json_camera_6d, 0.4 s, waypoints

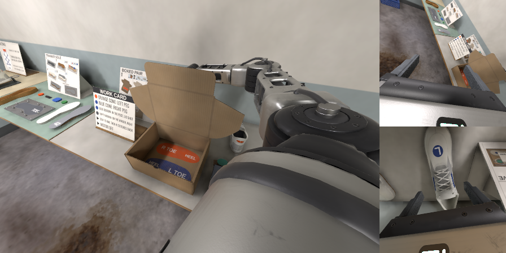R 17 -107 723, 3 64 77, -99 -11 12, 99. L -360 160 -78, -41 -19 89, 75 -63 21, 110. Base. Head -48 44. Camera 550, 0 -73 -69
{"right": {"position": [0.017, -0.107, 0.723], "rotation": [-0.164, 0.763, -0.625, -0.986, -0.110, 0.125], "gripper": 0.099}, "left": {"position": [-0.360, 0.160, -0.078], "rotation": [-0.521, -0.757, -0.394, 0.751, -0.626, 0.209], "gripper": 0.110}, "base": [0.000, 0.000, 0.000], "head": [-0.842, 0.760]}

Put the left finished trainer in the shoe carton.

{"right": {"position": [0.016, -0.053, 0.778], "rotation": [-0.173, 0.762, -0.624, -0.985, -0.116, 0.130], "gripper": 0.099}, "left": {"position": [-0.360, 0.160, -0.078], "rotation": [-0.521, -0.757, -0.394, 0.751, -0.626, 0.209], "gripper": 0.110}, "base": [0.000, 0.000, 0.000], "head": [-0.840, 0.760]}
